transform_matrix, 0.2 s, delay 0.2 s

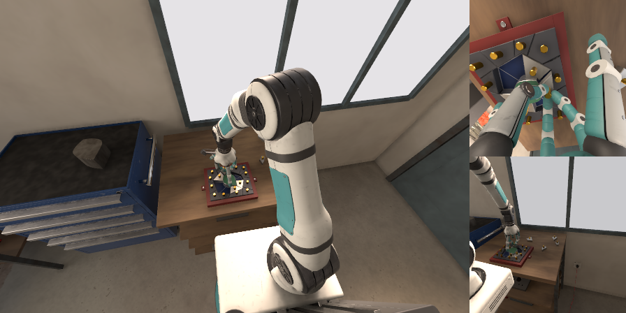R 512 142 75, 0 0 -100, 39 -92 0, 7, tips 0 -10 147, 96 -32 142, 7 10 147, -7 10 146, -89 -29 145. Base. Camera 17 176 804, 61 -10 -79, -16 -99 0
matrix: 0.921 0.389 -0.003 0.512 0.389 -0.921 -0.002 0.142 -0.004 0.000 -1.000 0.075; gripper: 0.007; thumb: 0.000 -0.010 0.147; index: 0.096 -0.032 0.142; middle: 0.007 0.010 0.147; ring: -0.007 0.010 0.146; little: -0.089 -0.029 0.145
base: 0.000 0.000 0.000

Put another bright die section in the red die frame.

matrix: 0.939 0.343 0.005 0.509 0.343 -0.939 0.007 0.142 0.008 -0.005 -1.000 0.075; gripper: 0.000; thumb: 0.000 0.004 0.138; index: 0.096 -0.031 0.142; middle: -0.001 -0.002 0.139; ring: 0.001 -0.001 0.139; little: -0.090 -0.030 0.145
